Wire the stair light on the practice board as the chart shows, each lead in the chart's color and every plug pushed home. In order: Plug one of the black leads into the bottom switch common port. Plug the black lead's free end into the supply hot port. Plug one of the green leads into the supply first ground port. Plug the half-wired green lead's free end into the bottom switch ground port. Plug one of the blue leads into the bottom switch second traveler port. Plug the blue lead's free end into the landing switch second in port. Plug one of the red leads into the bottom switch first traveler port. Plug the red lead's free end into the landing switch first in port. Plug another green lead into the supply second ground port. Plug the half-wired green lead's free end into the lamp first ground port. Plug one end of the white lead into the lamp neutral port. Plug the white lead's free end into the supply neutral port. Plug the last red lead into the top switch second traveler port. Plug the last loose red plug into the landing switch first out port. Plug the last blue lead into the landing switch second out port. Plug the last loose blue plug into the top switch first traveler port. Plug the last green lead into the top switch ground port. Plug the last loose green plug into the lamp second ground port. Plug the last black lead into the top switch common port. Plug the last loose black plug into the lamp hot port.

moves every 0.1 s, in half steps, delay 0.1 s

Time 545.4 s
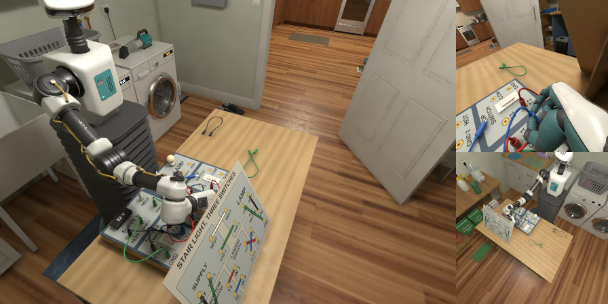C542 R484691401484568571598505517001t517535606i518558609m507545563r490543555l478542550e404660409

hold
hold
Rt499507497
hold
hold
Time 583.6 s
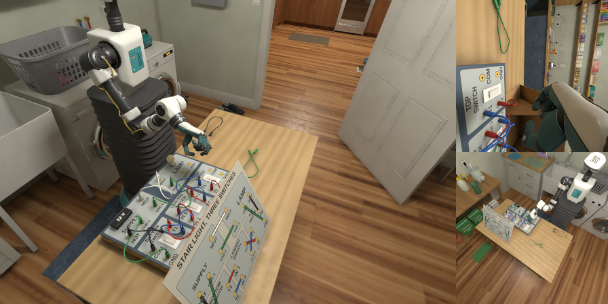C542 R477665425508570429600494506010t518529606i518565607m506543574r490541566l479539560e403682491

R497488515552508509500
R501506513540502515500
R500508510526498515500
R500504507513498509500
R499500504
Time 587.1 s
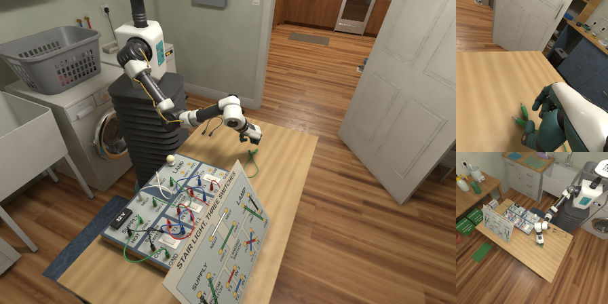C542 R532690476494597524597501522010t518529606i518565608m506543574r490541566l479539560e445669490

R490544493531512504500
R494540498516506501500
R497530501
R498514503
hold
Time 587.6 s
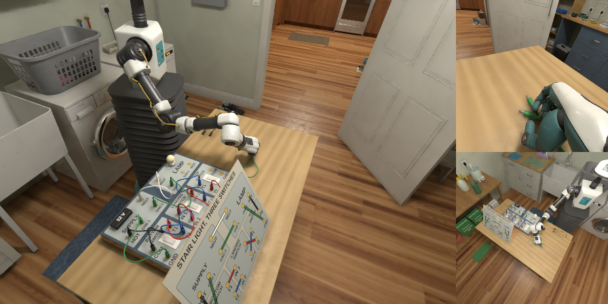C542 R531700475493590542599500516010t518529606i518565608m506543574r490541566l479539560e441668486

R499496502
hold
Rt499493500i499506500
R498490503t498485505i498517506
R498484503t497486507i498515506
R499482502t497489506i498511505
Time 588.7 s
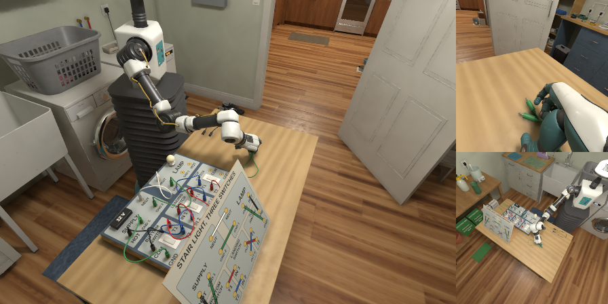C542 R531696475493591542599500516037t514511613i515583615m506543574r490541566l479539560e441668486

hold
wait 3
R490510490499500512500
R480526479500498522500
R484530484499498519500
R492528494
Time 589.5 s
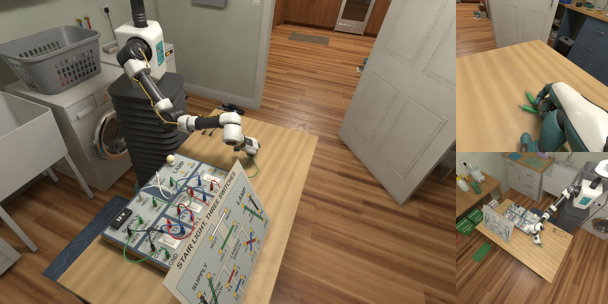C542 R528700472484589542598510517037t515511613i515583615m506543574r490541566l479539560e443666486

R494526501
R498522503
R508514506
R519506511
R526500515i500501500
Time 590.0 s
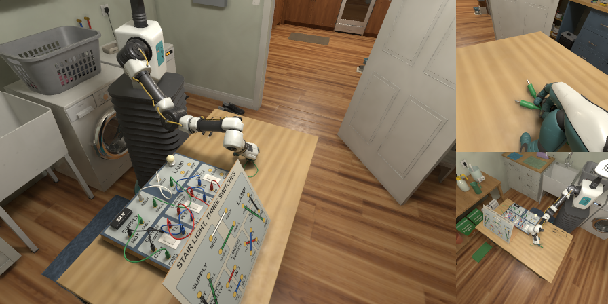C542 R529706472482589541598511517036t515511613i515581614m506543574r490541566l479539560e445665487

R528500516
R530498516i500503500
R527496514i500504500
R518488512i500505501
R509474508
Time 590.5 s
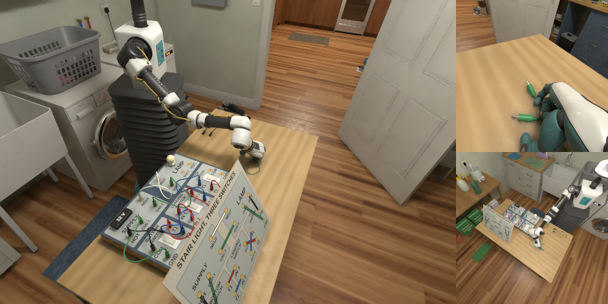C542 R536706475482589541598511517036t515511613i515582614m506543574r490541566l479539560e453660491

R495456504
R486448500i500499500
R487466501
hold
R498496503i500499500
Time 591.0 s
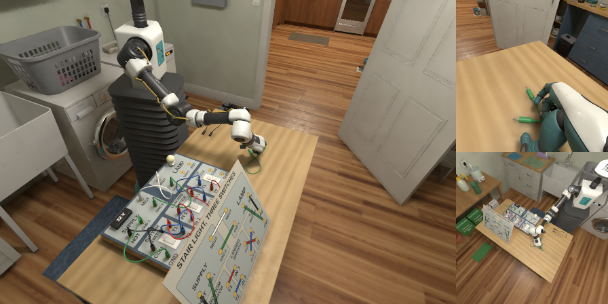C542 R536698475482590541598511517037t515511613i515584615m506543574r490541566l479539560e452661490

hold
Rt501504495i501494493
R494498501499500497500t502511493i502488493
R492500502501500496500t501511494i501489495
R487502501500500493500t501509497i501491499
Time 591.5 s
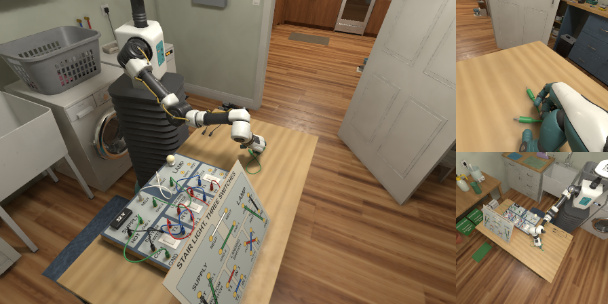C542 R535698475483590541598511517025t516518608i517574608m506543574r490541566l479539560e452661490

R483502500501500491500t501509499
R481504499502500489500i501495500
R483504500502500489500t499497500i500497499
R484502501501500491500t500502498i502490496m500500498r500500498l500500498
R489500502t501500500i500498500m500500501r500500501l500499500
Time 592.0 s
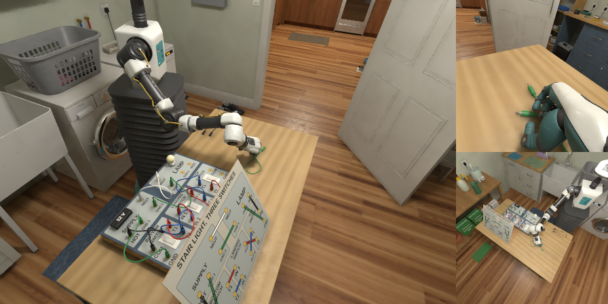C542 R532700475491590542598502517014t517526606i517566607m506543574r490541566l479539560e444666487

R493498503t501503500m500500501r500500501
R498496503501500498500t500502500i499499501m500500501r500500501l501500500
Rt500501500i500501500l500501500
hold
R499498502500498500500
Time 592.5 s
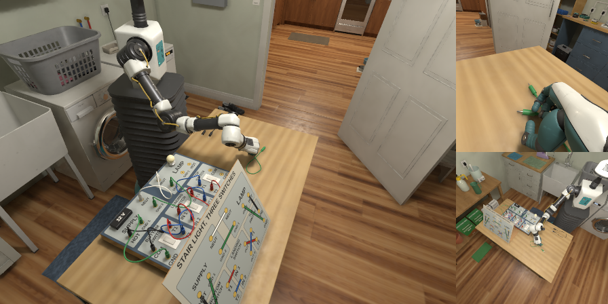C542 R531700475492590543598500518008t518530606i518563607m506543574r490540566l479539559e442668486

R508508503500488500500
R517518507500476500500
R523520509502470501500
R518520510500476500500
R512518508500482500500
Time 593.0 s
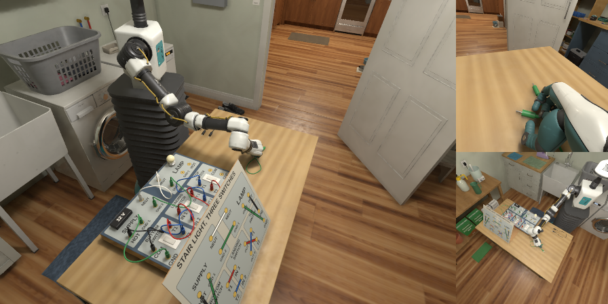C542 R535705475485589542594500534009t518529606i518564607m506543574r490540566l478539560e452660488

R504520505500488500500
R501516506
R495514507e528444502
R494506505497500501500e522460500
Rt499500501i499501501
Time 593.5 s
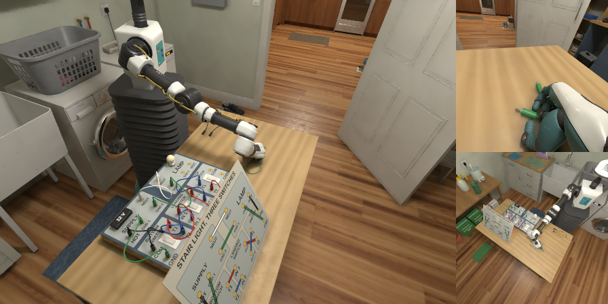C542 R536710476482589541591500541009t518529606i518564607m506543574r490540566l478539560e463643490

hold
R495502504500500500500
hold
hold
Rt499504501i500496501
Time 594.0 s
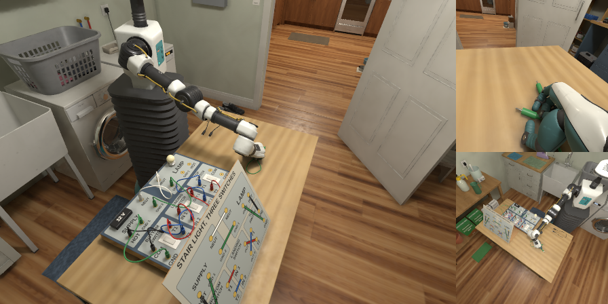C542 R536709476482590540591500541009t518530606i518564607m506543574r490540566l478539560e464641490

Rt500505501
Ri501495500
Ri501495500
Ri500495500
Rt499499499i500498499
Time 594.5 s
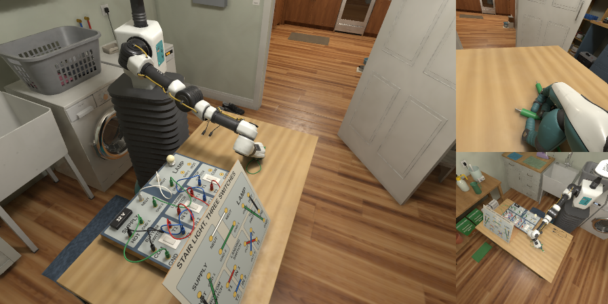C542 R536709476482590540591500541002t519534607i519559608m506543574r490540566l478539560e464641490

Rt500507495i501492495m500500498r500500498l501500498
Rt501514491i503487491m500500497r500500497
Rt502518490i504483490m500500497l501500497
R493500503m500500497r500500497
Rm500500497r500500497l500500498
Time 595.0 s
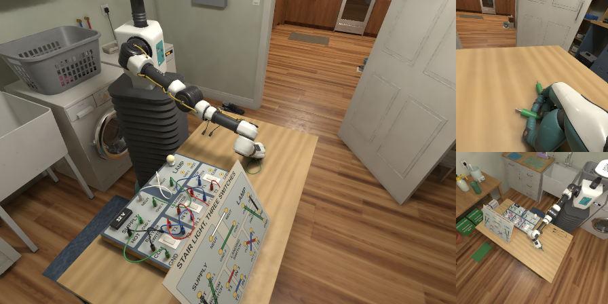C542 R536710476482590540591500541000t518535605i519557606m506543571r490540563l479539557e464641490

Rm500500497l500500498
Rt502517490i504483490m500500497r500500497l500500498
R493500503
R497496501494498501500m500500497r500500497l500501498
R504490498490496500500
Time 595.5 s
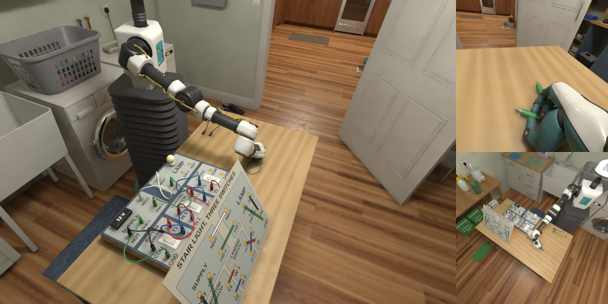C542 R536710476482590540591500541000t518535605i519557607m506543566r491540559l479540554e464641490

R512480496485494497500e497518508
R517468497480492494500t501514493i503486492m500501498r499501498l500501498e490536510
R518456498473492494500t500510495i502490495m500501498e494540513
R524442497468492493500t500508496i502492496
R525434495462490491500t501509495i502491495m500501499r500502499l500501499
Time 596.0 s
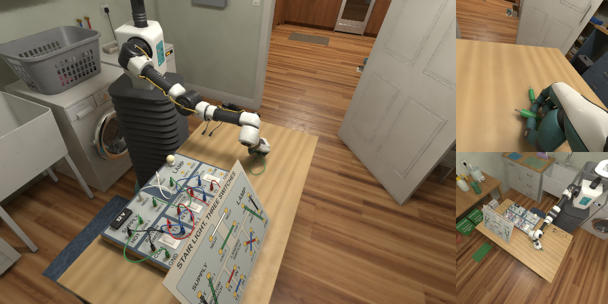C542 R541703473484596521588504546000t518535606i519557608m506544563r490541556l478541551e463648493

R529424493459490489500t501511494i502489494
R530412491453490487500t501509495i501491495
R529402493451492486500t501511494i501489494
R523392494451496483500t502513493i501487492
R517388497451500483500t502515491i502486491
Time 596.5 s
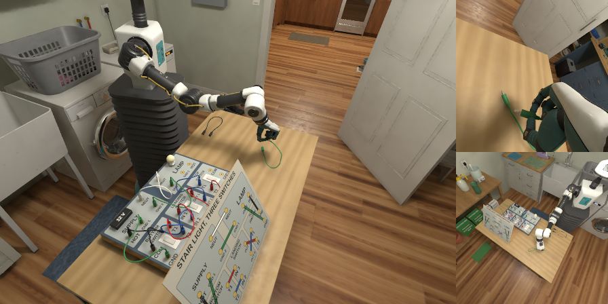C542 R550681469496598480586514550001t518535606i520557608m506545562r490543555l478542550e465650500

R508384498454502483500t502517490i502484490
R498384499456506482500t503518489i504483489
R487384501460510480500
R479386503465512481500
R474390502468512480500
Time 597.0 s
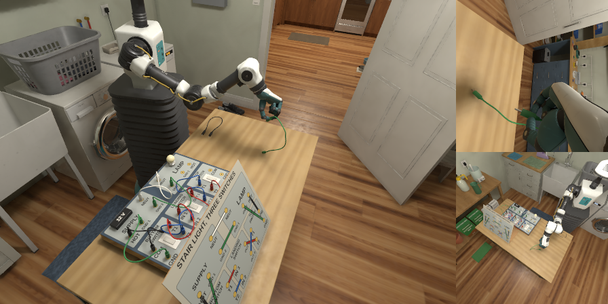C542 R551650467510582443591515539001t518535606i519556607m506545562r490543555l478542550e468651509

R474396499470512480500
R477406491472512481500
R484416484475508483500
R492430473479504485500t501517490i503485490
R499440463481502485500t501512494i502489494
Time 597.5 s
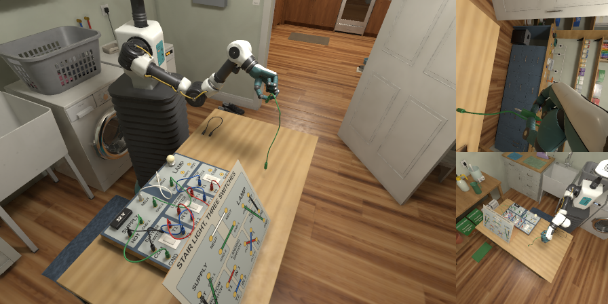C542 R546625463517563424596507527001t519535606i519556607m506545562r490543555l478542550e470650515

R505458457485500487500t500508496i501492496r500501499
R509474458485498490500t501508496r500501500
R514490459488494492500
R518506459492492494500
R518518459493492495500
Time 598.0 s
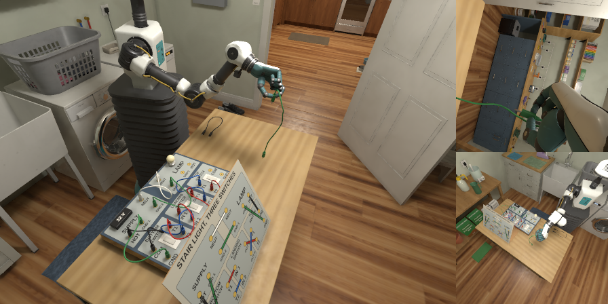C542 R549617451524551417596501529001t518535606i518556608m506545562r490543555l478542550e470648508

R514528461494492498500
R501532470495494497500
R487534477497496498500
R469534486
R455536491
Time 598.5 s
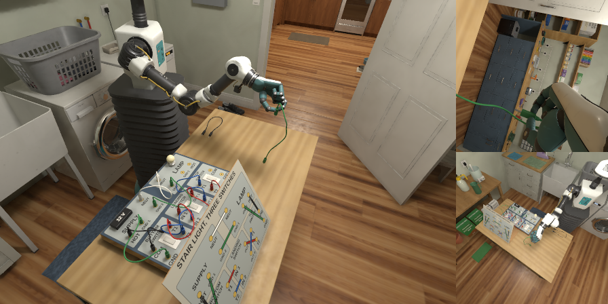C542 R550626442529547417594500533001t518535606i519556608m506545562r490544555l478542550e464652501

R442538492
R436536490
R430536489t501510495i502491495
R424538487t501512494i502490494
R420538486t501514493i502488493
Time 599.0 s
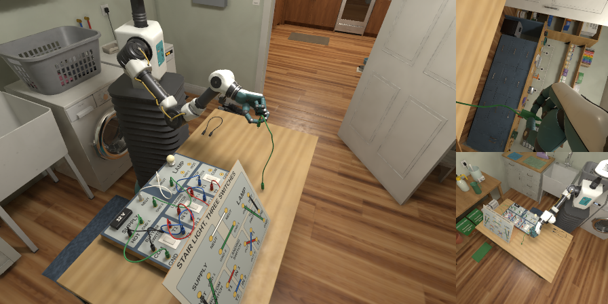C542 R534637438530547417594500534001t518535606i519556608m506545562r490544555l478542550e449666492

R418542485t502515491i503486491
R421548487t502517490i502484490
R427556489t503519488i500483488
R436562490i502483489
R442568492
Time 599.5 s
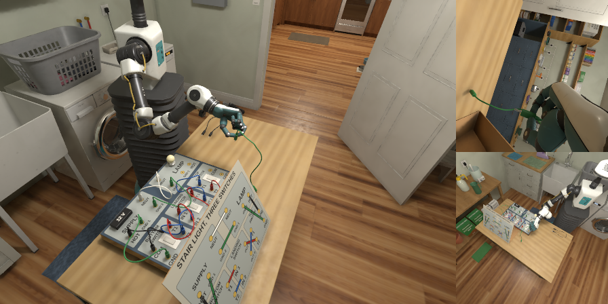C542 R514651434530547417594500534000t518535606i519556607m506545562r490544555l478542550e417672475

R452572492
R461572493t503517490i503485490
R471568492t503518489i503483489
R478560493t503515492i503487492
R485554494t502512494i502489494
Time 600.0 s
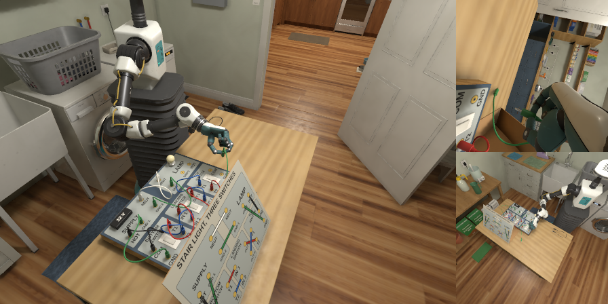C542 R503670431530547417594500534000t518535606i519556607m506545562r490544555l478542550e391665466

R491548496t501508496i501493496
R497538498
R499528497
R502518497
R502510497
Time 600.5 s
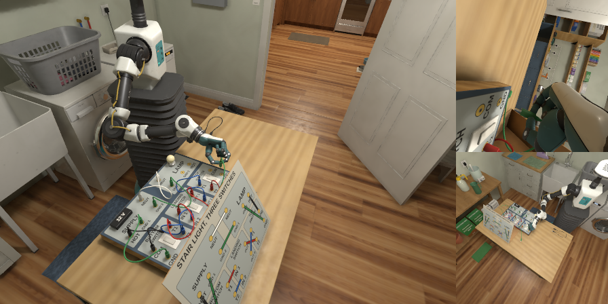C542 R501682430529547417594500534001t519535606i518557608m506545562r490544555l478542550e387668469

hold
hold
hold
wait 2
R503496502
hold
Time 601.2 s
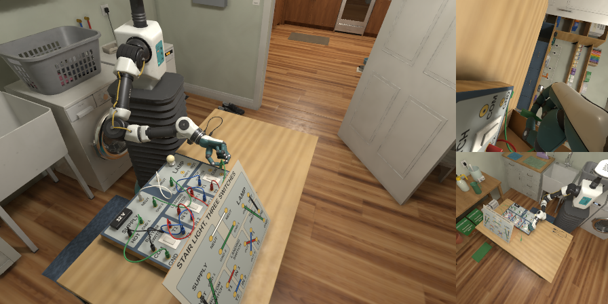C542 R501683429530547417594500534001t519535606i518557608m506545562r490544555l478542550e387670470

hold
hold
R503516502
R505532503
R505530503
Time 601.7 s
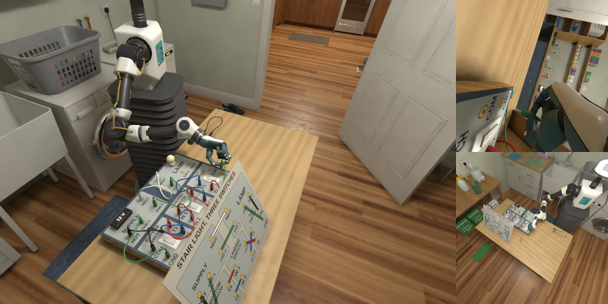C542 R502684429530547417594500534001t519535606i518557608m506545562r490544555l478542550e388671472

R503518502
R501508503
hold
hold
hold
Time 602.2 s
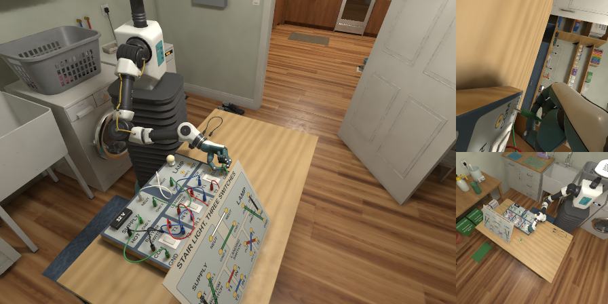C542 R502690429529547417594500534001t519535606i518557608m506545562r490544555l478542550e389675476

R500498500
Rt500507497
R500500500i501493496
R499502502
R501502503t501507497i501494497
R501502503
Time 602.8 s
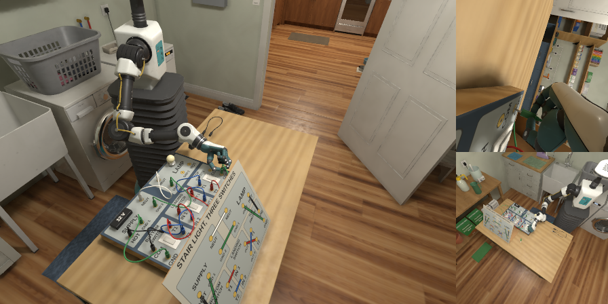C542 R502690429530547417594500534001t518535606i518557608m506545562r490544555l478542550e389675476

R499502504508500503500
R497502508515500506500
R497500508511500505500
hold
R501498503t501508496i501492496
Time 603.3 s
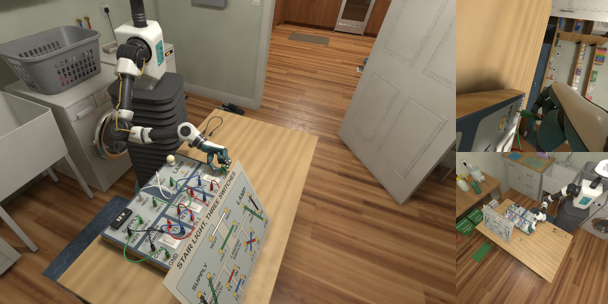C542 R502691430528553420594500534001t518535606i518557608m506545562r490544555l478542550e389674474

Rt502509495i502491495
Rt501511495i502490494
Rt501508496i501492495
Rt501510495i502490494
R499504502t502512494i503489493
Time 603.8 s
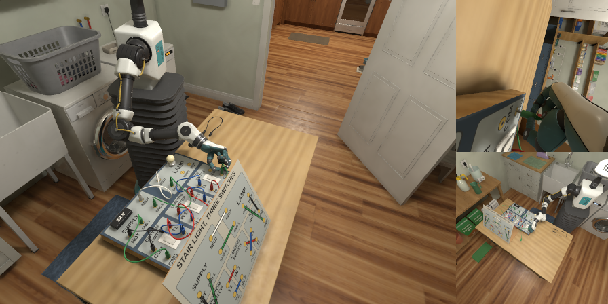C542 R502691430528554420594501534001t518535606i518557608m506545562r490544555l478542550e389674474

R499508502t502514493i503486492
R499514502t502516491i501484489
R496518499t503518490i498481487
R496516499t505519489i503480486
R497516501
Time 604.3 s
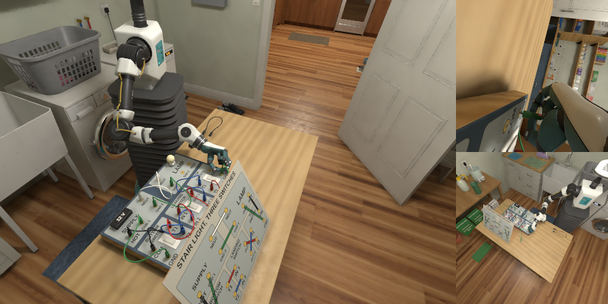C542 R502693430528553420594500534001t516536606i519558608m506545562r490544555l478542550e389675476

R498520499
R497522498
hold
Rt505519489
R498512499
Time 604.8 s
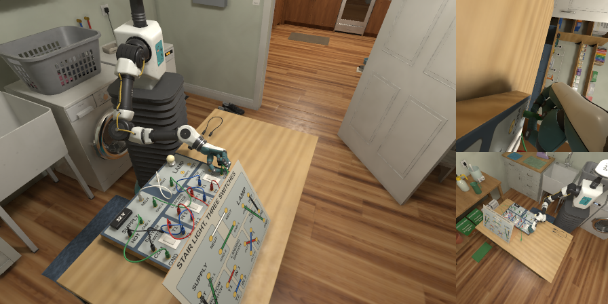C542 R502695430529553420594500534000t516536605i518558608m506545562r490544555l478542550e389676476

hold
hold
hold
R498504499
R498496499
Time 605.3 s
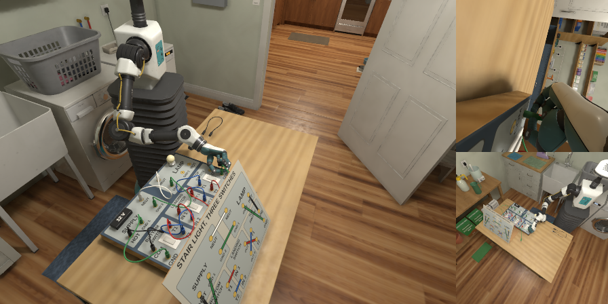C542 R502695430529553420594500534000t516536605i518558608m506545562r490544555l478542550e389676476

R498494499
R499492502
R499492502
R499492502
hold
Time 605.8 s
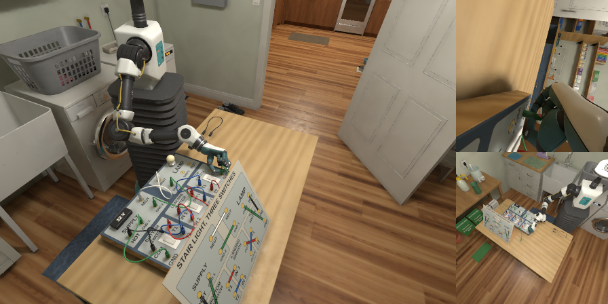C542 R502695430528554421594500534000t517536606i518558608m506545562r490544555l478542550e389675476

hold
Rt501510495i502489494
Rt499500500i500499500
Rt500498500i500502500
Rt500496501i499504500
Rt500494500i499507499m500499503r500499502l500499501
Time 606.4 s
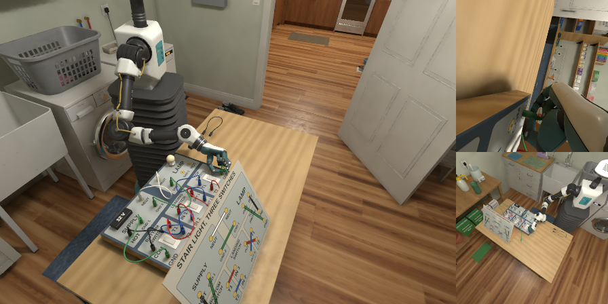C542 R501694430528554420594501533003t517534606i518560609m506545562r490544555l478542550e389675476

Rt500494500m500499506r500496504l501498505
Rt501498500i500503499m500500507r500499505l500498504
Rm500500506r500499503l501498506
Ri500499500m500500505r500501504
Rm500499504l501499504
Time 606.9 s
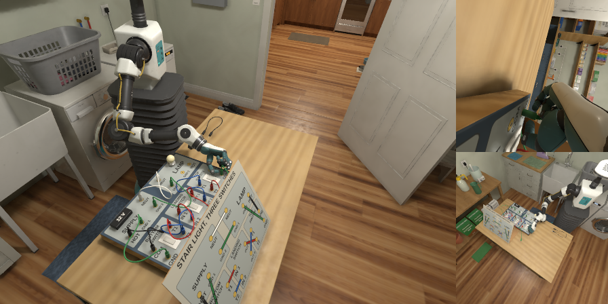C542 R501694430528554420594501534010t518530606i518565608m506544570r490541561l478539556e389675476

Rr500500503
hold
R497494508m500500501r500500502
R495486518r500500502
R492472526r500499501
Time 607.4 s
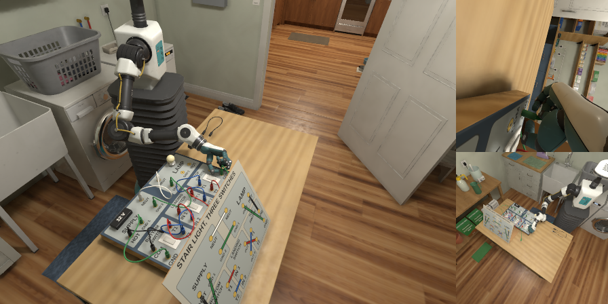C542 R501694431528554420594501534009t518530606i517565608m506543574r490541565l479539559e389675475

R489456534t500499500r500499501
R491436535501500498500
R495420528
R505410518506506492500
R518402510514514483500
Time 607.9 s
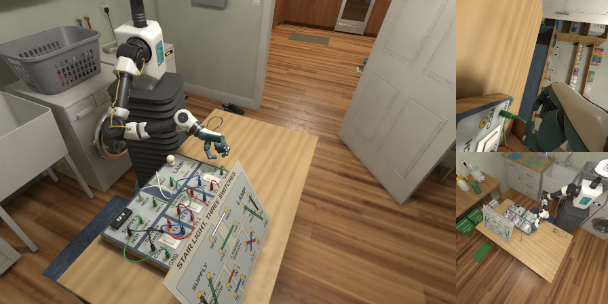C542 R499679438529554421594499533010t518529606i517565608m506543574r490540566l479539559e386669470

R528402502521522473500
R536408493524530465500
R540420484527534460500
R540430477529536462500
R540444469531538465500
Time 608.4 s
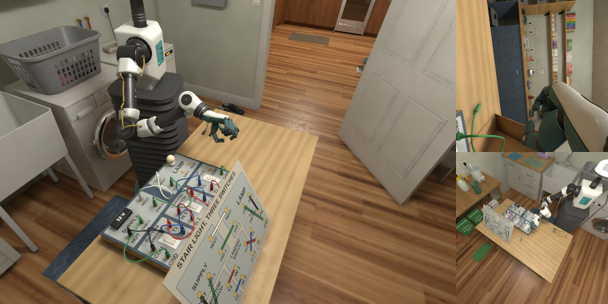C542 R507656436527563427594466506010t518529606i517565608m506543574r490540566l479539559e400670470

R539460464533540467500
R540476459533542469500
R541492458535544473500
R544512460537544477500
R546530464540544481500
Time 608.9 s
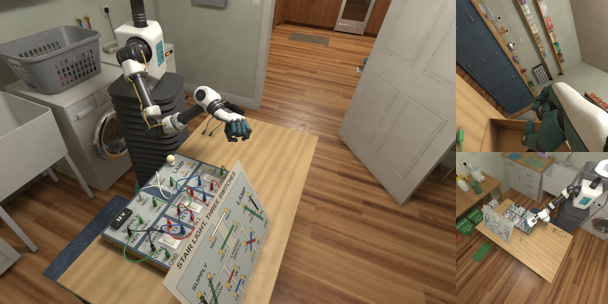C542 R518650426521579442575449457010t518529606i517565608m506543574r490540566l479539559e427673481

R545548470541542487500
R542564473542542488500
R535580478541542489500
R527592482543542491500
R516598487544542492500
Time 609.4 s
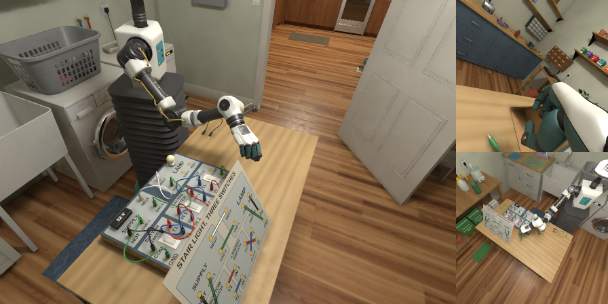C542 R530667419513595470544468416010t518529606i517565608m506543574r490540566l479539559e447665489

R506600492543544493500
R496596495536538493500
R493590500528530495500
R492574502517520497500
R495548504507508497500
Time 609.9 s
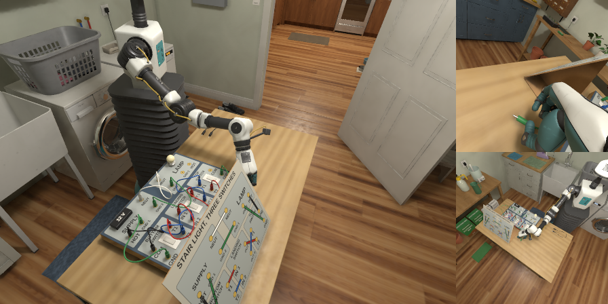C542 R531694418514599499512498401010t518529606i517565608m506543574r490540566l479539559e455657490

R497528505
R498510503500500500500
hold
hold
hold
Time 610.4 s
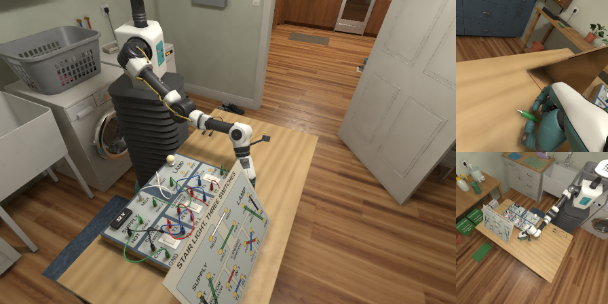C542 R531700418514599501510500400010t518529606i517565608m506543574r490540566l479539559e456657491

hold
R496494502
R494494501
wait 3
R492514494501500496500
R487532487501500491500
